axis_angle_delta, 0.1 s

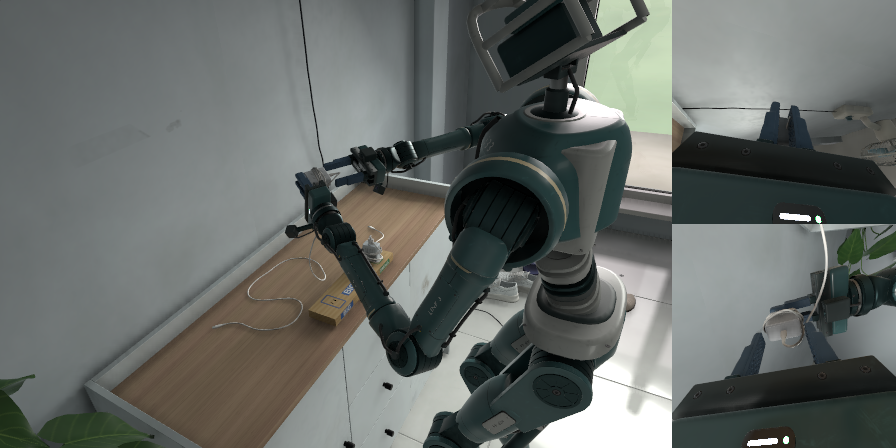R 525 -22 310, 53 85 0, -81 51 -29, 56. L 580 46 312, 81 -49 31, -26 17 95, 14. Base. Camera -104 895 809, 49 -71 -50, -84 -53 -8

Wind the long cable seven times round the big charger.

right position: 0.0 0.0 0.0
left position: -0.3 -0.4 0.1; rotation: -0.92 0.09 -0.39 0.1; gripper: 0.0
